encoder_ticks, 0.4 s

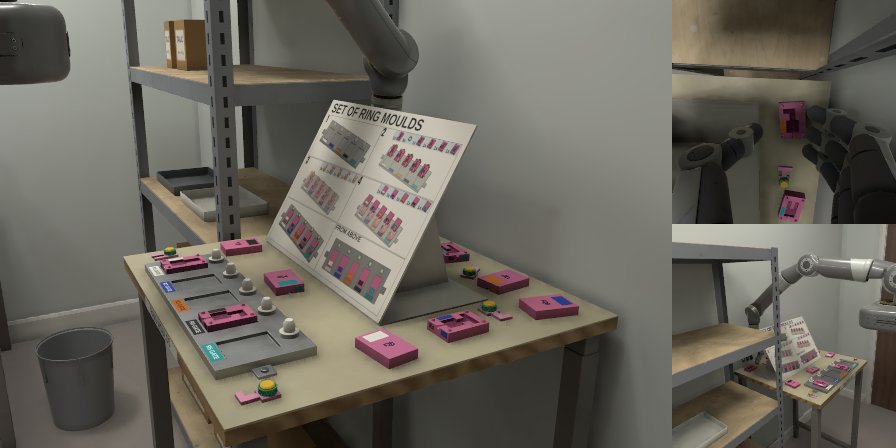R joints -13 75 4 57 -9 53 -2, 744 219 71, 2 13 -99, 100 -1 2, 56, tips 0 -41 175, 30 39 178, 0 39 178, -30 39 178. Torso joints 981. Base. Camera 95 -827 376, 45 85 -28, 89 -46 0
1899,2900,2094,2699,1941,2645,2020,56,0,-41,175,30,39,178,0,39,178,-30,39,178,981,0,0,2048

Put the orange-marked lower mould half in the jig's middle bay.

1843,2951,2046,2620,1877,2693,2002,57,0,-41,175,30,39,178,0,39,178,-30,38,178,981,0,0,2048
